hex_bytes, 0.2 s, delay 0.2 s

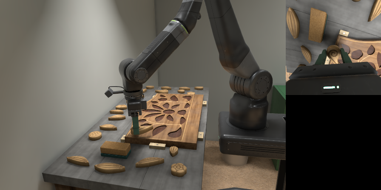R -52 385 766, -1 100 0, -7 0 100, 46. Base. Camera 1259, -2 32 95, 100 7 0

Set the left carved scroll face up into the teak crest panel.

5AD75482281680A509A99800800800
